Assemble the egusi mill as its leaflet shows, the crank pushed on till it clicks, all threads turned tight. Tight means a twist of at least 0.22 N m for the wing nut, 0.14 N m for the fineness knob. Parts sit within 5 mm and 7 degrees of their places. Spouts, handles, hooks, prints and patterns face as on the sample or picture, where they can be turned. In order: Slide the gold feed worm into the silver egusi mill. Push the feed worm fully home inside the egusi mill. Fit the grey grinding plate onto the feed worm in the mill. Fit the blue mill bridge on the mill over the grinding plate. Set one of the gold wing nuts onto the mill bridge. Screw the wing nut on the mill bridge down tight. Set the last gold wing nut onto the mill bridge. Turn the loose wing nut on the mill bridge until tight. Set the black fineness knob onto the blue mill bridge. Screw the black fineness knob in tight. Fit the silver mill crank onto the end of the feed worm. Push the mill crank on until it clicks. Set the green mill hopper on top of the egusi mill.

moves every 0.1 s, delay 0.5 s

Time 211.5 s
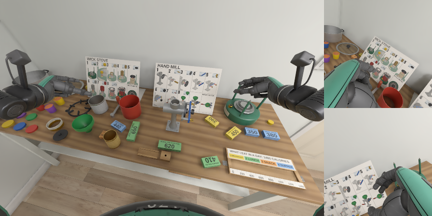C546 R573572345441557558570501571036t515521624i524572626m506572625r490540566l479539560e621562226 L422571345557558558571501429072t515512623i515395624m506456575r490460567l479461559e383576224 E500546

B517552466
B514542472
B510530480
B505517489
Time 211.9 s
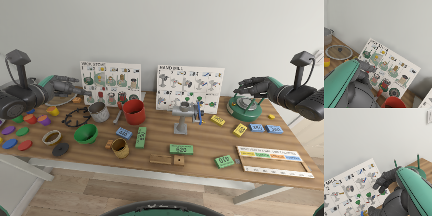C546 R573571345442557558570500571036t515521624i524572626m506572625r490540566l479539560e625562226 L422572345558557558571500429072t515512623i515395624m506456575r490460566l479461559e386576223 E500546

hold
hold
hold
hold
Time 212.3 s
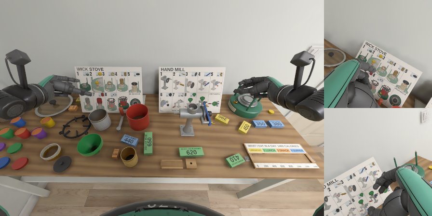C546 R573571345442558557570500571036t515521624i524572626m506572625r490540566l479539560e624562225 L422572344558557558571500429072t515512623i515395624m506456575r490460566l479461559e386576223 E500546

hold
hold
hold
hold
